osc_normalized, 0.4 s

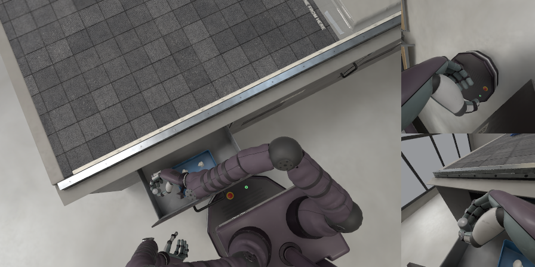R 434 379 228, -21 73 -65, 96 26 -1, 19, tips 15 25 139, 22 59 141, 4 59 140, -12 54 136, -27 57 121. L 199 402 110, 43 -55 -71, 83 -8 56, 34, tips 15 -17 139, 21 -67 141, 4 -67 141, -12 -67 136, -27 -70 121. Camera 378 190 1374, 17 -8 -98, -45 -89 0

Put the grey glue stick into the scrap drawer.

[0.184, -0.026, -0.487, -0.004, 0.006, 0.004, 0.92, 0.000, 0.000, 0.000, 0.000, 0.000, 0.000, 0.000, 0.000, 0.000, 0.000, 0.000, 0.000, 0.000, 0.000, 0.000, 0.001, 0.000, 0.000, 0.000, 0.000, 0.000, 0.40, 0.000, 0.000, 0.000, 0.000, 0.000, 0.000, 0.000, 0.000, 0.000, 0.000, 0.000, 0.000, 0.000, 0.000, 0.000]
